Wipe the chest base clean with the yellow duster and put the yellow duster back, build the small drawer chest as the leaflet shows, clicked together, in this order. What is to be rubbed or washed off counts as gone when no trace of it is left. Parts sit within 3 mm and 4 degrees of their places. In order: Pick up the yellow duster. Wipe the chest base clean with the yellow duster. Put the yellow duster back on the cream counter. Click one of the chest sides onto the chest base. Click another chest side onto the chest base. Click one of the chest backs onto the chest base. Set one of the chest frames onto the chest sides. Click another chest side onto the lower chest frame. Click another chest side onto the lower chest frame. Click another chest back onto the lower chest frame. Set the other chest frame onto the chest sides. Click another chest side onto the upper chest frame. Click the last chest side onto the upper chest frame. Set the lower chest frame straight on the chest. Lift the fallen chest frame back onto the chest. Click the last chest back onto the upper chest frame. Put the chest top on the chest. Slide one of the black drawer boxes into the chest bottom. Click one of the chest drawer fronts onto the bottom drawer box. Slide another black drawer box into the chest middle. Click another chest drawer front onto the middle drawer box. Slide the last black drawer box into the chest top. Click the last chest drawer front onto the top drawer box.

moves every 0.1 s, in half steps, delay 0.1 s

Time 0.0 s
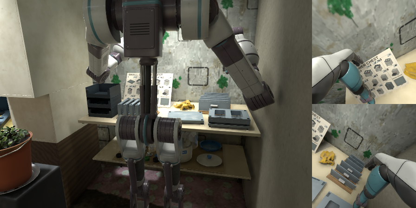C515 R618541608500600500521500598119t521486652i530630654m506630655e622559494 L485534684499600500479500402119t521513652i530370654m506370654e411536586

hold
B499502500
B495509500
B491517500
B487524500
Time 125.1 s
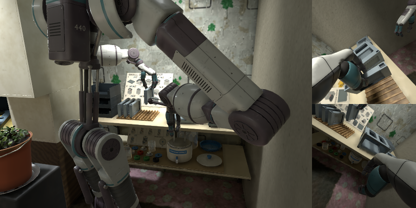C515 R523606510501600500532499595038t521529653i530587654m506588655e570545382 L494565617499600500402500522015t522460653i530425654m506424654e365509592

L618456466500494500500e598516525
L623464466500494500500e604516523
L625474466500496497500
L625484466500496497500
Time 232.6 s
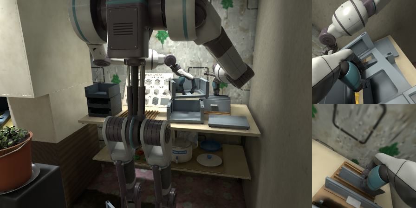C515 R618597666500600499529501596000t521549653i529568654m505568654e609537526 L553579610500600502400500500026t521465653i529419654m506419655e415512599

L487510466500524500500e492500498
L489522474498518500500e498508496
L494528488498510500500e500510496
L498522496
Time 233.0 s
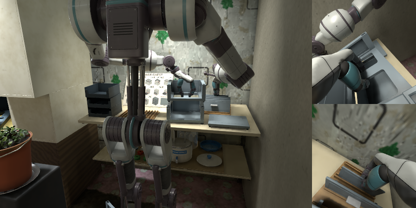C515 R618597666500600499529501596000t521549653i529568654m505568654e609537526 L550582604501600502401501516026t521465653i529419654m506419655e413513598

L500510500
Lt501475492
L500498500
hold
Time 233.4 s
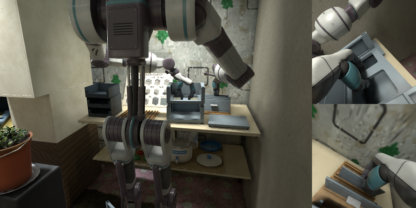C515 R618597666500600499529501596000t521549653i529568654m505568654e610537526 L550585604501600501401501516026t521465653i529419654m506418655e414514598

hold
Rt502522491i500484493m501491495
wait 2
L500500500
L500504500502502500500
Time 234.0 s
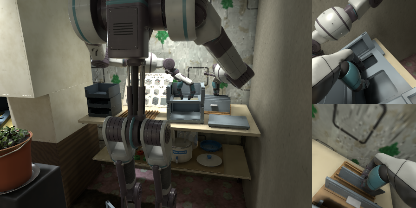C515 R618597666500600499529501596000t521548653i530568654m506568654e609537526 L550585604501600501401501516026t521465653i529419654m506418655e414514598

L500508498
L500510498
L500510498
L500510500
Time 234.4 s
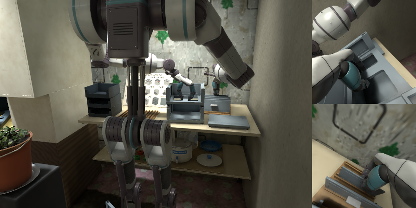C515 R618597666500600499529501596000t521548653i530568654m506568654e609537526 L550587603501600502401500517026t521465653i529419654m506418655e414515598

L500510500
L500510500
L500510498
L500512500
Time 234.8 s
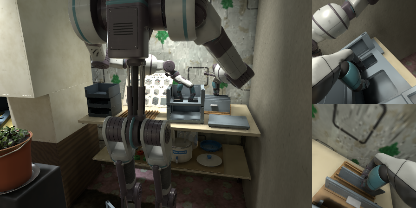C515 R618597666500600499529501596000t521548653i530568654m506568654e609537526 L550589603501600502401500517026t521465653i529419655m506418655e414516597

L500512500
L500506500
hold
hold
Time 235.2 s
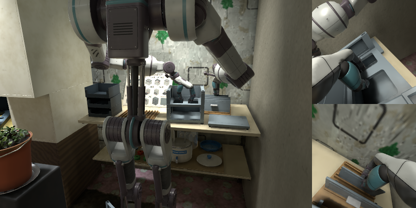C515 R618597666500600499529501596000t521548653i530568654m506568654e609537526 L550591603501600502401501517026t521465653i529419655m506418655e414517597

hold
Rt502520492i500486494m500492496 Lt501478493i500515495
Rt501509497i500494498m500496498 Lt500490498i500507499m500504499
Rt500499500i499500500m501500500 L500502500t500501500i500499500m500499500
Ri499501500m501501500
Ri500501500m500501500 Li500499500m500499500
R500498500t500500499i500501500m500501500 Lt500500499i500499500m500499500
